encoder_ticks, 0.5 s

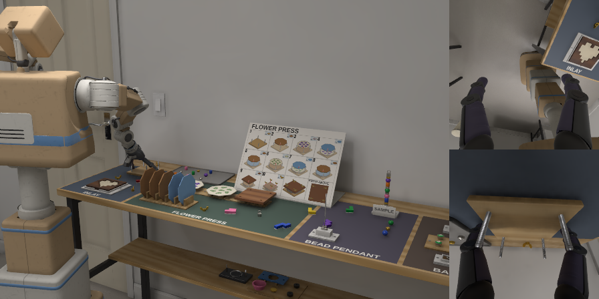R joints 80 5 -124 54 -47 -23 75, 586 -214 16, 54 -19 -82, 34 94 0, 126, tips 0 -74 146, 0 74 147. L joints 124 20 -111 107 -72 28 -95, 370 177 261, 0 0 -100, 0 -100 0, 126, tips 0 75 146, 0 -74 147. Torso joints 598. Base. Camera -1508 -944 692, 95 16 -26, 16 -99 -1
2961,2100,640,2665,1518,1783,2898,126,0,-74,146,0,74,147,3462,2279,780,3261,1225,2363,963,126,0,75,146,0,-74,147,598,0,0,2048

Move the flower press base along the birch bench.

2961,2100,640,2665,1518,1783,2898,104,0,-56,149,0,49,151,3462,2279,780,3261,1225,2363,963,126,0,75,146,0,-74,147,598,0,0,2048
